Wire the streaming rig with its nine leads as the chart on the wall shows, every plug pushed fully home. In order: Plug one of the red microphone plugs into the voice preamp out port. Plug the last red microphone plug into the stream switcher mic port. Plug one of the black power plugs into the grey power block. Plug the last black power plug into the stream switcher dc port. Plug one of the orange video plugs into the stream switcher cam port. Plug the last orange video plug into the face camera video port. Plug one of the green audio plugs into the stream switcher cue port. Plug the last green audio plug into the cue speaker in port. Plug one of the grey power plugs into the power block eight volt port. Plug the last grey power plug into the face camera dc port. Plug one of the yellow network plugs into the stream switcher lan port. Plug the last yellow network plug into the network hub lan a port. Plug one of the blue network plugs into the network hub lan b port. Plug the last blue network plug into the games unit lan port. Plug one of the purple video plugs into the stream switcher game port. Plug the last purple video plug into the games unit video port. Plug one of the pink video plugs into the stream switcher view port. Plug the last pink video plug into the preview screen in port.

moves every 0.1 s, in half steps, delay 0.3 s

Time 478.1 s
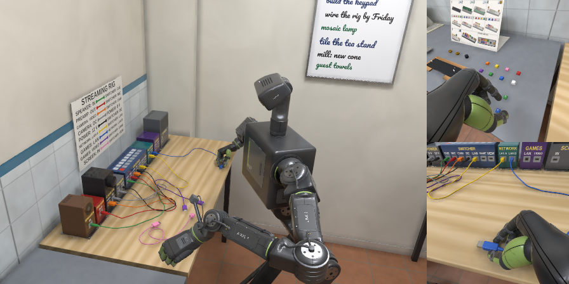C525 R524753720482579441404500529004t516534625i516561627m506544574r490540566l479540559e582703675 L477712484472588539583501556010t515471624i515435626m506457574r490460566l479461559e574671436

Ri505472486m500500497r500500497
R500500498i505471486m500500497r500500497l501501498
R500484498m500500497l501501498
R500466498m500500497r500500497l501501498
R499452498t502521492i503478491m500500497l500500498
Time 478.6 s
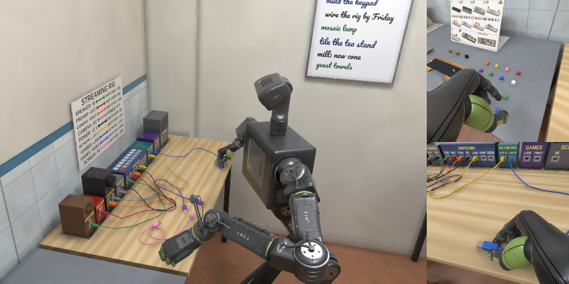C525 R525753720482579441404500529001t516535624i517559626m506544571r490540563l479540556e582703675 L477712484472588539583501556010t515471624i515435626m506457574r490460566l479461559e574671436

R494446499500502500500t501513496i502486495m500500497r500501497l500500498
R480446506500510500500m500500497l500500498
R462450512500520500500m500500497r500501498l500501498
R447462516500530500500r500501498
R440478519502538499500m500501498
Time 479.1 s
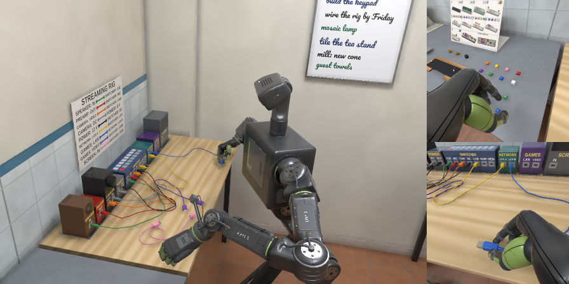C525 R525744720482579441404501530002t515535624i516559626m506544566r490540559l479541553e585700675 L477712484472588539583501556010t515471624i515435626m506457574r490460566l479461559e574671436

R433486522502540499500
R433488522502540500500t502516494i502484494r499502499
R431488521502538500500t502519493i503481493
R434490520500540498500t503521492i504479492
R434490520500540498500t503524491i505476490
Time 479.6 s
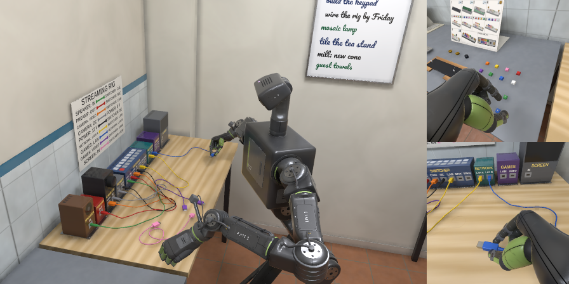C525 R511736725467580449416501555003t515535625i516559626m506545563r490542556l478542551e586701674 L477712484472588539583501556010t515471624i515435626m506457574r490460566l479461559e574671436

R434490520502540499500t503526489i503473488
R434494520502540499500t504529488i503471486
R432498519502540499500
R432504519502540499500
R432506519502540500500
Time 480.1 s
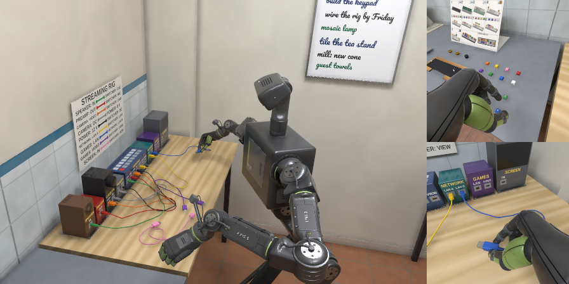C525 R492733731452580464441501581002t515535624i516559626m506545563r489543556l478542551e582703675 L476712484472588539583501556010t515471624i515435626m506457574r490460566l479461559e574671436

R431508521500540500500
R431508521500540498500
R431508521502542499500
R432510519502542499500
R430510519500540498500
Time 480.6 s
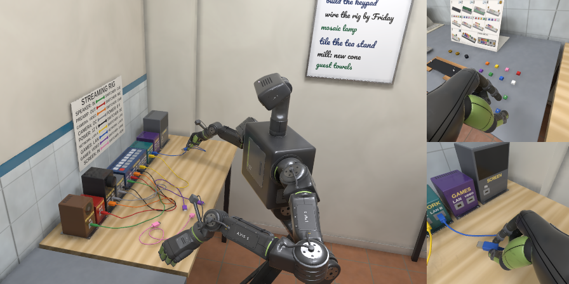C525 R474734738443580483473501596002t515536624i516559626m506545563r489543556l478542551e570707677 L476712484472588539583501556010t515471624i515435626m506457574r490460566l479461559e574671436

R430510519500538498500
R432518519502532499500
R437524516502526499500e417490497
R452524511
R470522507
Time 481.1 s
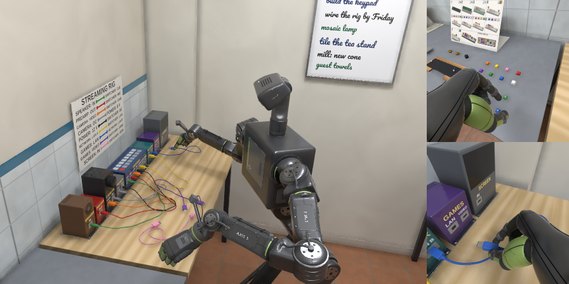C525 R455737744441581505509501600002t515536624i516559626m506545563r489543556l478542551e545712676 L476712484472588539583501556010t515471624i515435626m506457574r490460566l479461559e574671436

R487514501
R498502500t504525489i504474488
Rt503517494i502482493
Rt503513496i501486495
Ri502486495
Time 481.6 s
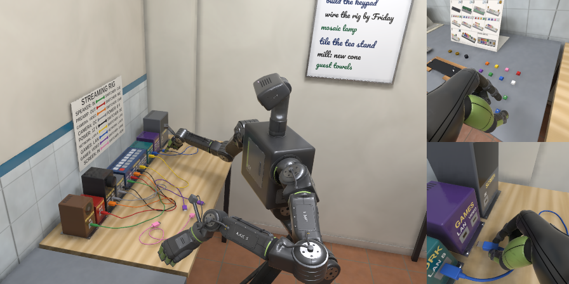C525 R443744748443581512521500598002t515536624i516559626m506545563r489543556l478542551e531709676 L476712484472588539583501556010t515471624i515435626m506457574r490460566l479461559e574671436

hold
hold
R504496499
hold
hold
